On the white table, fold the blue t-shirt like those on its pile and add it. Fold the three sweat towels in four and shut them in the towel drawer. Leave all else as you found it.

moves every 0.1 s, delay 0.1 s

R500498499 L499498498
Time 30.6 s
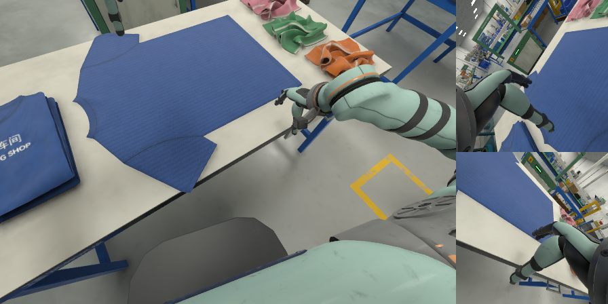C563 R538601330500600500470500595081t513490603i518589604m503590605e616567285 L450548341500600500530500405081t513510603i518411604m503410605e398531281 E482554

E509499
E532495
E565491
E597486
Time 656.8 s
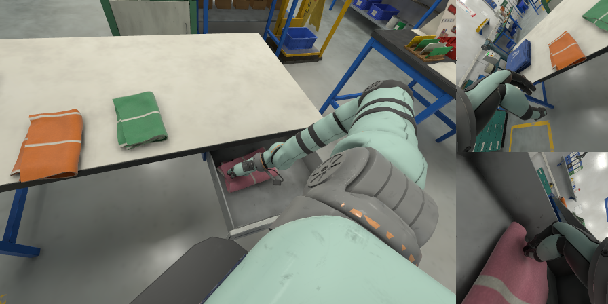C555 R518660333470594518407476474000t512537604i518540605m505538605e586560331 L391577257500600500568500426040t513487604i518435605m503434605e378558175 E457549

R497500508508502502500
R497500508507502502500e502507497
R497500507506502501500e500505499
R498499505505501501500
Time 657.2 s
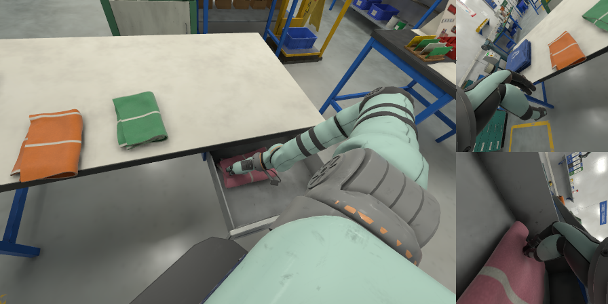C555 R516660337468591528407476473000t512538604i518540605m505538605e588562329 L391577257500600500568500426040t513487604i518435605m503434605e378558175 E457549

R499499503504501501500
R500500502
hold
hold
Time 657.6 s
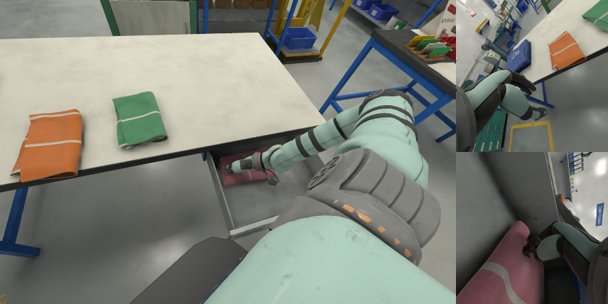C555 R516660339468589533407476474000t512538604i518540605m505538605e588563329 L391577257500600500568500426040t513487604i518435605m503434605e378558175 E457549

R500495499
R501490499501500499500
R502485499
R503482498502500499500
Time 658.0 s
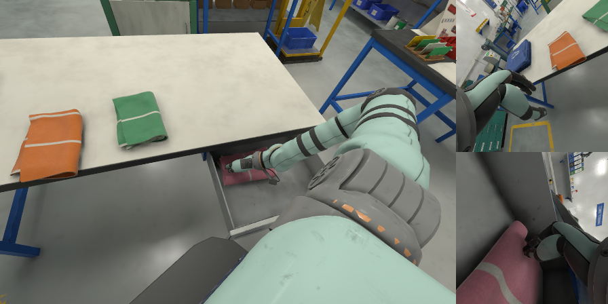C555 R516658339469589534406477474000t512538604i518540605m505538605e589562328 L391577257500600500568500426040t513487604i518435605m503434605e378558175 E457549

R505485498502500498500
R507490499502500498500
R510495499502499498500
R512497500502499498500t502506498i499496498m499501499
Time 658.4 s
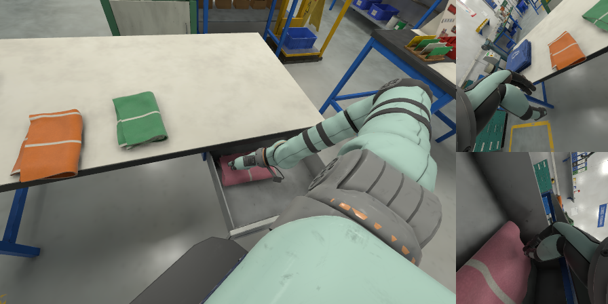C555 R518652339471589536406480473000t512538604i518540605m505538605e591555328 L391577257500600500568500426040t513487604i518435605m503434605e378558175 E457549

R514499500502500497500
R517499500503499497500t502509496i499493497m499500498
R520498501503499497500t502507497i499492497m500499499
R522499501503499497500t501500500i499497499m500501501
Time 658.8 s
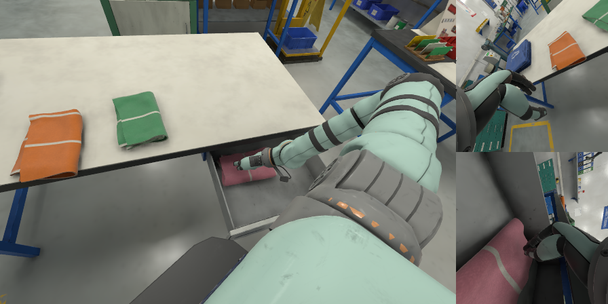C555 R524652339474588539405485471000t512539603i518542605m504539604e592552327 L391577257500600500568500426040t513487604i518435605m503434605e378558175 E457549

R522499501502499497500i499498499
R520498502502500498500t500499500m499501501
R517499501502500498500t500500499m499501500
R513499501i500497499
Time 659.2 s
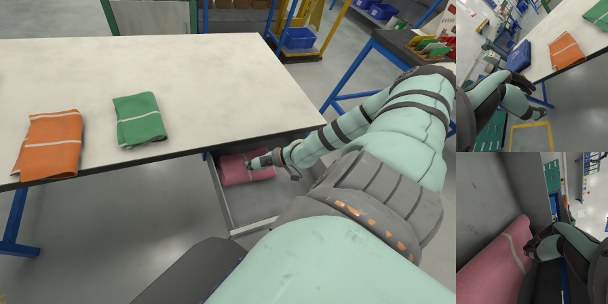C555 R534652340477588542405490470000t512538603i518543606m503540605e593547326 L391577257500600500568500426040t513487604i518435605m503434605e378558175 E457549

R507498500
hold
R500499499
Ri500498500
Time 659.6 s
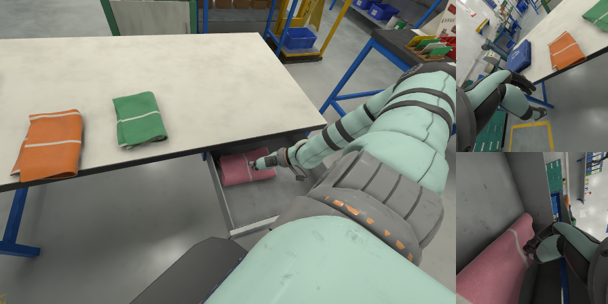C555 R538652341478588543405491469000t512537603i519542605m503540604e593546326 L391577257500600500568500426040t513487604i518435605m503434605e378558175 E457549

hold
R500500499
R500502499
R500505498t500500499
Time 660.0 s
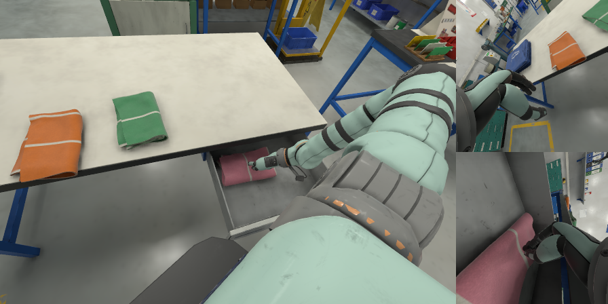C555 R537653341478588543405491469000t512537603i519542605m503540604e593546326 L391577257500600500568500426040t513487604i518435605m503434605e378558175 E457549

R500507497
R501508497
R501508497
R500508497t500501500
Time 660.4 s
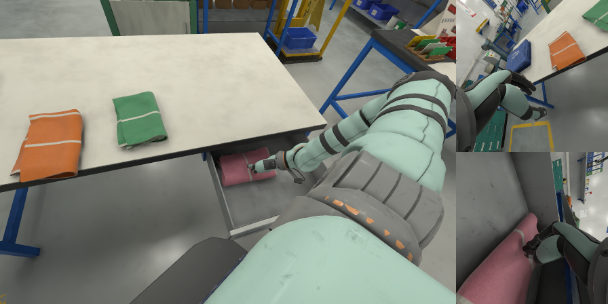C555 R538656340478588543405491469000t512536602i519541605m503540605e593550326 L391577257500600500568500426040t513487604i518435605m503434605e378558175 E457549

R500507498t501504500i499496499m501497500
R500505498t502510497i498492497m501495499
R500503498t502515494i498489494m501493497
Ri498489495
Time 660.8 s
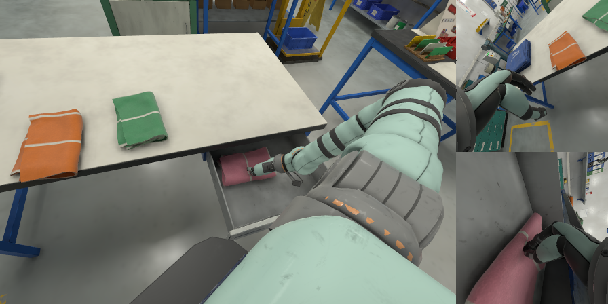C555 R537660339478588543405491469000t511537603i519540605m503539605e594554325 L391577257500600500568500426040t513487604i518435605m503434605e378558175 E457549

Rt503514494i499489495
hold
R500499500t505515495i502488495
hold
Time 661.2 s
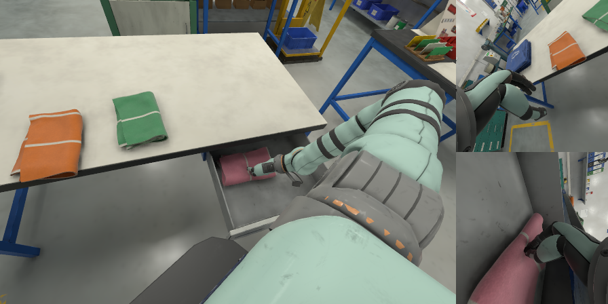C555 R537660339478588543405491469000t510538602i516540605m502539605e594554325 L391577257500600500568500426040t513487604i518435605m503434605e378558175 E457549

hold
R500499501501500500500t505514494
R499499504502500500500t505514494
R498500506503500500500
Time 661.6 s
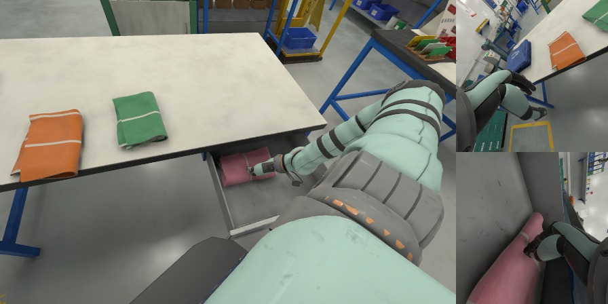C555 R537660340478587543405492469000t509539603i516538604m502540605e594554325 L391577257500600500568500426040t513487604i518435605m503434605e378558175 E457549

R497500508504500500500
R497499509504500500500i500490495
R497499510504501500500
R496499511505501500500
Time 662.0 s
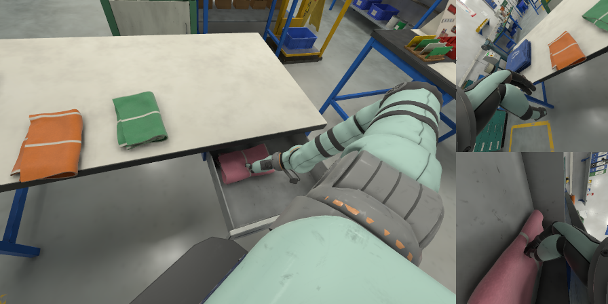C555 R536660344478585548405493469000t510539603i517538604m502540605e593555325 L391577257500600500568500426040t513487604i518435605m503434605e378558175 E457549

R496499511505500500500
R497499511505500500500
R496500511505500501500
R496500511505500501500
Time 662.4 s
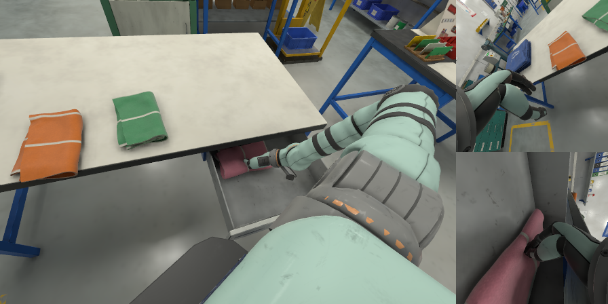C555 R534660349478581554405496469000t510539603i517538604m502540605e593557325 L391577257500600500568500426040t513487604i518435605m503434605e378558175 E457549

R497499511505500500500
R497499511505501500500
R496500511505501500500
R496500510505500500500
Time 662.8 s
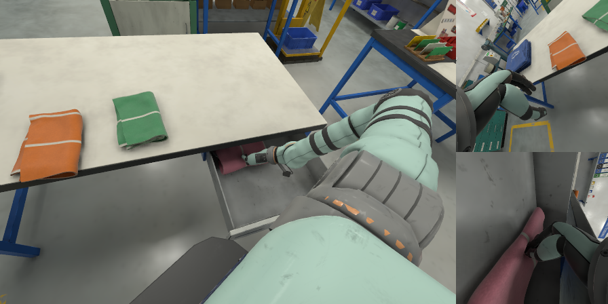C555 R533660355478577560405497469000t510539603i517538604m502540605e593559325 L391577257500600500568500426040t513487604i518435605m503434605e378558175 E457549

R496499510505500500500e496505503
R497499510505500500500
R497499510504500500500
R498499507503500500500
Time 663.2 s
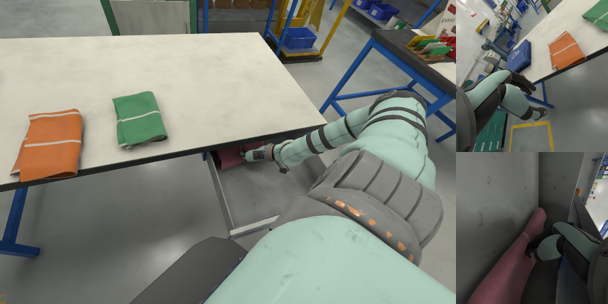C555 R531660360478572566405500469000t510539603i517538604m502540605e592561326 L391577257500600500568500426040t513487604i518435605m503434605e378558175 E457549

R499500504
R500500502501501500500
R500499500
hold
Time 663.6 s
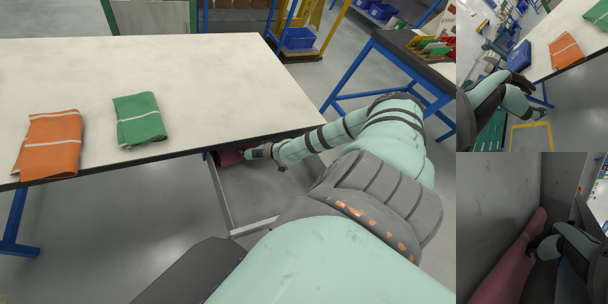C555 R530660361479571567405500470000t510539603i517538604m502540605e592562326 L391577257500600500568500426040t513487604i518435605m503434605e378558175 E457549

hold
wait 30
R501495498t505513495i499491496
R501490496501500501500t504503498i500500499m501501499
R502486492t503486501i501515502m500514501
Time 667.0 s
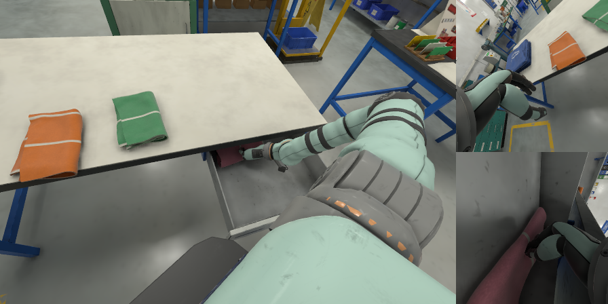C555 R531659361479571567405500470000t510539603i518538604m502540605e592562326 L391577257500600500568500426040t513487604i518435605m503434605e378558175 E457549

R504484489500500500500t502476501i500526502m501523500
R505485484498500499500t502477502i500521501m500518500
R506486481495501498500i499515499m502512499
R508487479493502498500t500493500i499506499m501506500
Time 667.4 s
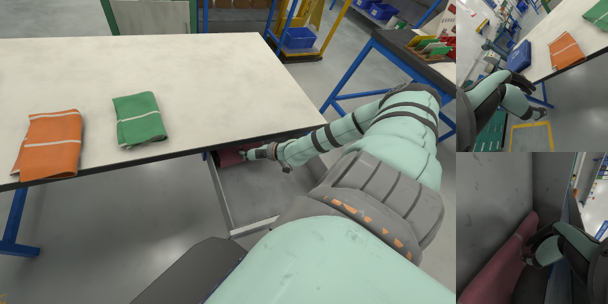C555 R532653356479571567405500470024t513521604i519558606m502558606e594555325 L391577257500600500568500426040t513487604i518435605m503434605e378558175 E457549

R509487478493502499500
R509486479492502499500
R509485481491502498500
R508483483489502498500
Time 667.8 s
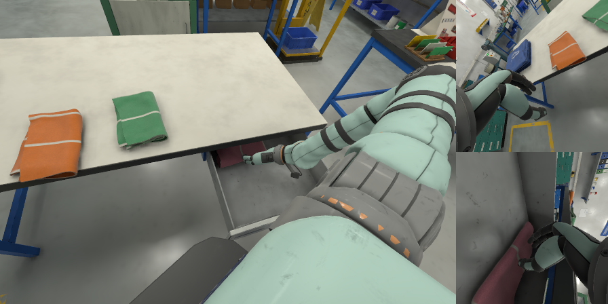C555 R536648347483579559404500473036t513515604i518564605m503564605e594545325 L391577257500600500568500426040t513487604i518435605m503434605e378558175 E457549

R508481485487502499500
R508481487488502499500
R507483489489503499500
R506486492492502499500
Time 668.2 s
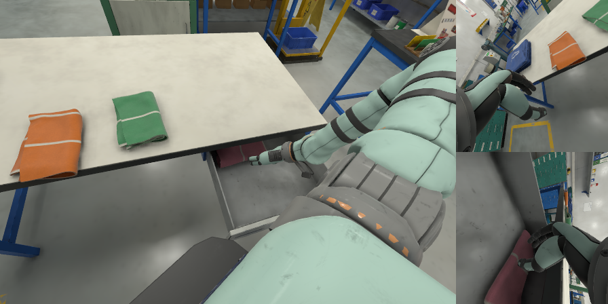C555 R540641340487589545403498477037t513515604i518564605m503564605e591532325 L391577257500600500568500426040t513487604i518435605m503434605e378558175 E457549

R504490495494501499500
R502494497
hold
hold
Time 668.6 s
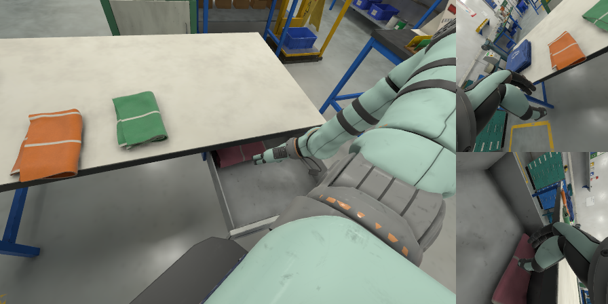C555 R542637337490593536402497480037t513515604i518564605m503564605e589526325 L391577257500600500568500426040t513487604i518435605m503434605e378558175 E457549

R500491500498501500500
R499482502495503499500
R496474504492504498500
R495468506490505498500
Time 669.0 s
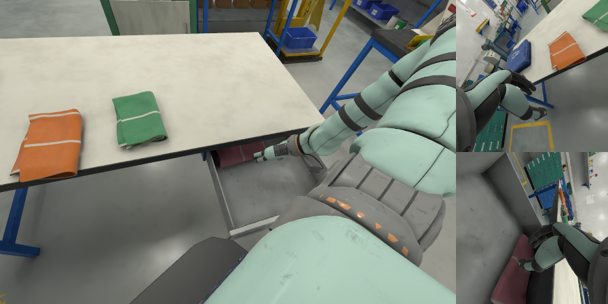C555 R541633338491594533402497482037t513515604i518564605m503564605e586522324 L391577257500600500568500426040t513487604i518435605m503434605e377558175 E457549

R493464509489506497500
R491463510488507497500
R489466510489508498500
R486469511492508498500e473475492
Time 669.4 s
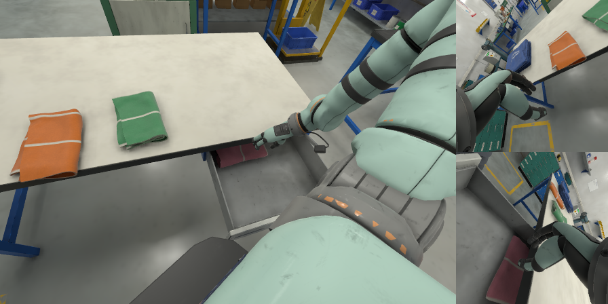C555 R539618341498598517400499491037t513515604i518564605m503564605e575505322 L391577257500600500568500426040t513487604i518435605m503434605e378558175 E457549

R482470513495508498500e482480489
R478471514497508498500e486483489
R473473515498508498500e487487491
R469475516498508498500e488491494
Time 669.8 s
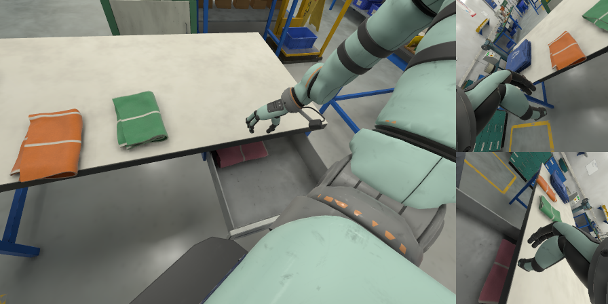C555 R531605347503600508400503503037t513515604i518564605m503564605e565495317 L391577257500600500568500426040t513487604i518435605m503434605e378558175 E457549

R468479516499507499500e491496498
R469482515499507499500e495499502
R475487512499505500500e497502504
R483491508500504500500e497503504
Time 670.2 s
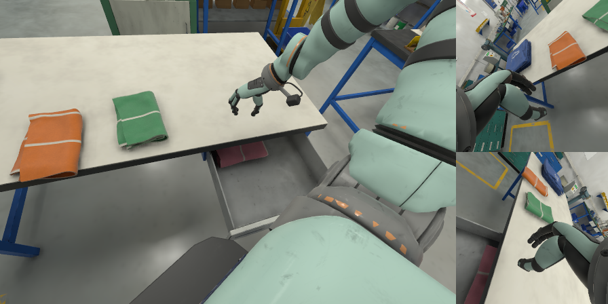C555 R517596354508600505401507514037t513515604i518564605m503564605e560492315 L391577257500600500568500426040t513487604i518435605m503434605e378558175 E457549

R491495504e499503503
hold
hold
hold
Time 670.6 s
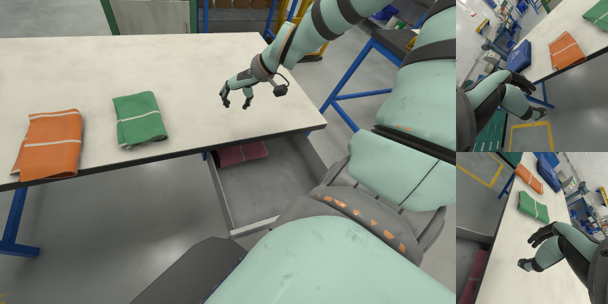C555 R512594357508600505402507518037t513515604i518564605m503564605e559492316 L391577257500600500568500426040t513487604i518435605m503434605e378558175 E457549

hold
hold
R502499498
hold
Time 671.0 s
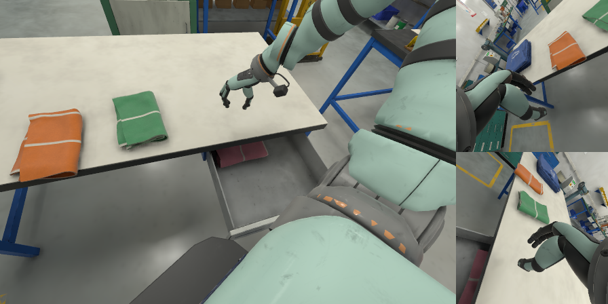C555 R512594357508600505402507518037t513515604i518564605m503564605e560493316 L391577257500600500568500426040t513487604i518435605m503434605e378558175 E457549

hold
hold
R501499499499501500500
R502499500499504501500
R502500501499511503500
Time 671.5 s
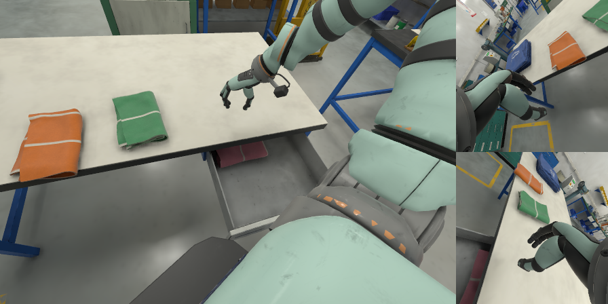C555 R512594357508600504402507519037t513515604i518564605m503564605e560493316 L391577257500600500568500426040t513487604i518435605m503434605e378558175 E457549

R501499506499517506500
R495493516501519511500
R489487527503520516500
R485484533503521519500
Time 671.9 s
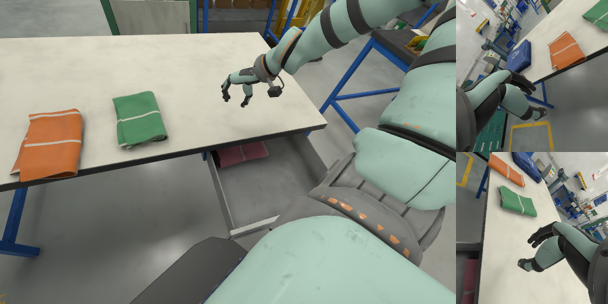C555 R510593362496600503410495543037t513515604i518564605m503564605e567496317 L391577257500600500568500426040t513487604i518435605m503434605e378558175 E457549

R482484534501522520500
R478486533497523521500
R471490528492522522500e525562523
R463495520487520521500e514571527
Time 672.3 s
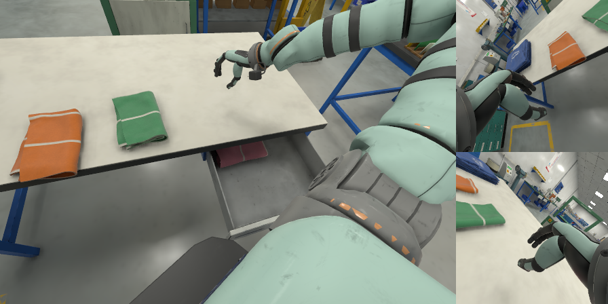C555 R500587377467594507435473571037t513515604i518564605m503564605e582512322 L391577257500600500568500426040t513487604i518435605m503434605e378558175 E457549

R452498509482516518500e498574530
R441501498480509513500e479570532 Le500501502
R441507491484502503500e463563531
R448515486492495490500e453555527
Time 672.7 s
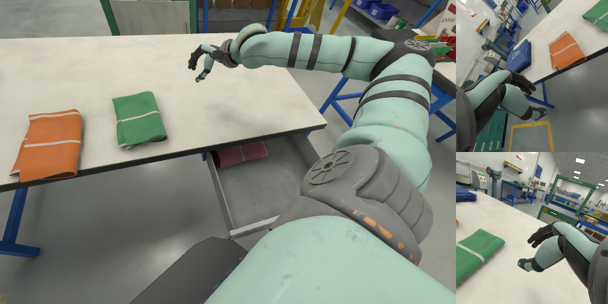C555 R477588379448585490456484588037t513515604i518564605m503564605e581543335 L391577257500600500568500426040t513487604i518435605m503434605e377558175 E457549

R455518481498489482500e446545522
R460515477502485478500e443535516
R465510473504481478500e442526511
R469505471504479480500e444519507
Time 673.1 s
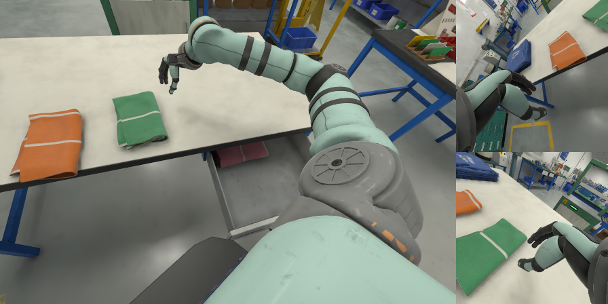C555 R457597369481596480435503576037t513515604i518564605m503564605e553565345 L391577257500600500568500426040t513487604i518435605m503434605e378558175 E457549

R472501471505479481500e447513504
R477497474505481484500e453508501
R482495478505484487500e461504498
R487495483505487490500e470502497
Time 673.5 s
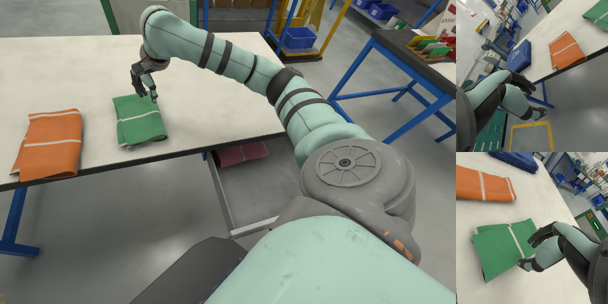C555 R448597359508598484420516557037t513515604i518564605m503564605e538569346 L392577257500600500568500426040t513487604i518435605m503434605e378558175 E457549

R492495488503491494500e479501498
R497497494501495497500e489501499
hold
R501498500
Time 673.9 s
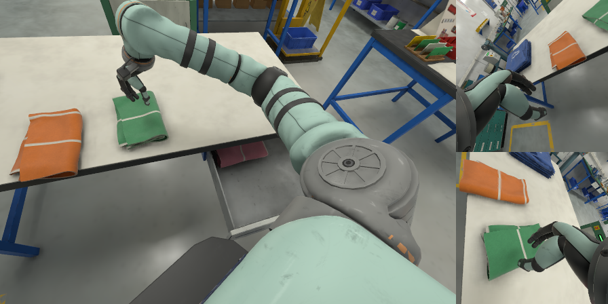C555 R445596355518598489415521548037t513515604i518564605m503564605e528569345 L392577257500600500568500426040t513487604i518435605m503434605e378558175 E457549

hold
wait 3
B502503497
B505509492
B510516485
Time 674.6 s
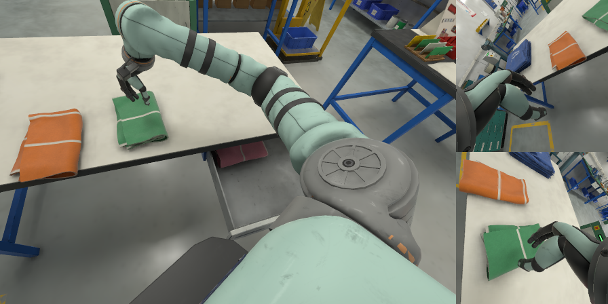C555 R445596355518598489415521548037t513515604i518564605m503564605e528569345 L391577257500600500568500426040t513487604i518435605m503434605e377558175 E457549

B515522479
B519529473
B523535467
B527540461
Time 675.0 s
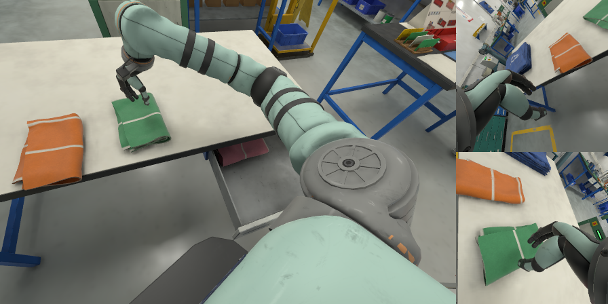C555 R444596355518598489415521548037t513515604i518564605m503564605e527569345 L391577257500600500568500426040t513487604i518435605m503434605e377558175 E457549

B530544457
B533548453
B535551450
B537554447
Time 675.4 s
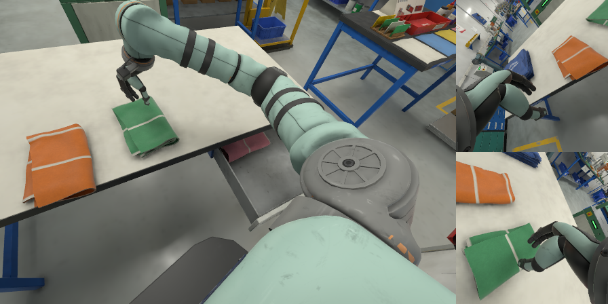C555 R445596355518598489415521548037t513515604i518564605m503564605e527569346 L391577257500600500568500426040t513487604i518435605m503434605e377558175 E457549

B539556446
B539556445
B539556445
B539555446
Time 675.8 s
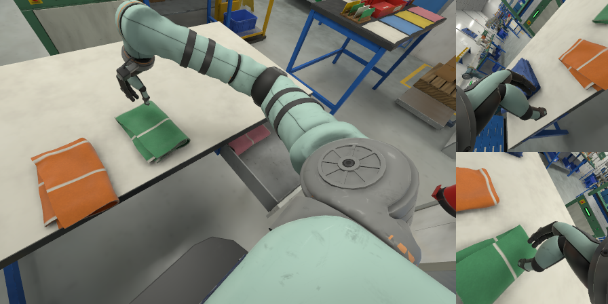C555 R445596355518598489415521548037t513515604i518564605m503564605e528569346 L391577257500600500568500426040t513487604i518435605m503434605e378558176 E457549

B537553448
B534551451
B532547454
B530543458
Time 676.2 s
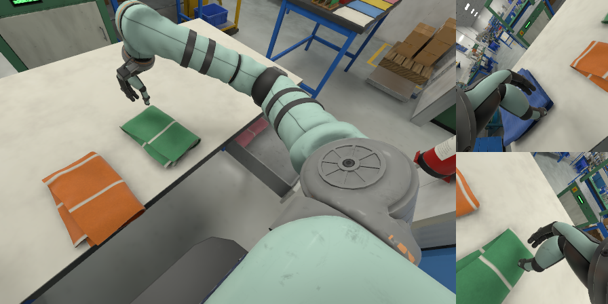C555 R445596355518598489415521548037t513515604i518564605m503564605e529569345 L392577257501600500568500426040t513487604i518435605m503434605e379558175 E457549

B526538463
B521532469
B517527475
B513521480
